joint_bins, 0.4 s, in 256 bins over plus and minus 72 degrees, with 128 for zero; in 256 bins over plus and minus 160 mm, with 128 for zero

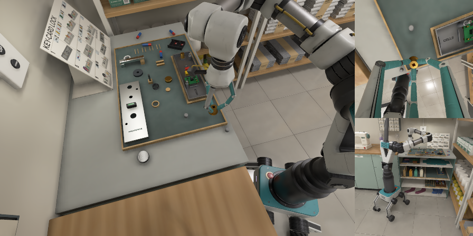R joints 122 40 -90 109 -72 96 3, 472 -82 935, 0 0 -100, -38 -92 0, 18, tips 0 -16 199, 13 8 200, -13 7 199. Torso joints 188. Base. Camera 476 307 1466, 19 -50 -84, -97 -24 -7

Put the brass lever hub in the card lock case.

128 140 125 116 123 134 106 5 128 128 128 128 128 128 128 128 128 130 128 128 128
